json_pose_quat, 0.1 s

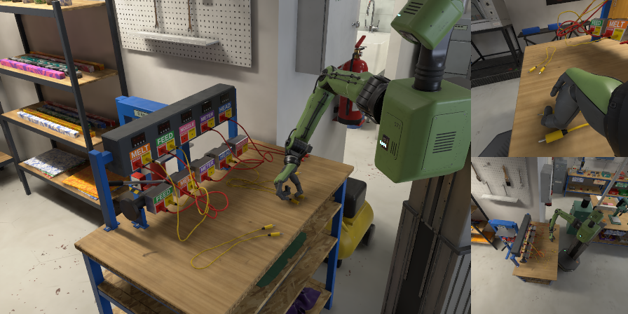R 262 -325 23, -15 63 -77, 97 23 0, 14, tips 17 27 106, 17 68 108, 6 44 74, -10 40 66. Base. Camera 730 802 855, -19 -86 -47, -97 24 -3
{"arm": {"position": [0.262, -0.325, 0.023], "rotation": [0.268, -0.583, -0.737, -0.213], "gripper": 0.014, "thumb": [0.017, 0.027, 0.106], "index": [0.017, 0.068, 0.108], "middle": [0.006, 0.044, 0.074], "ring": [-0.010, 0.040, 0.066]}, "base": [0.000, 0.000, 0.000]}

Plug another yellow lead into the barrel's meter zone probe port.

{"arm": {"position": [0.251, -0.322, 0.009], "rotation": [0.249, -0.602, -0.732, -0.201], "gripper": 0.015, "thumb": [0.017, 0.026, 0.107]}}
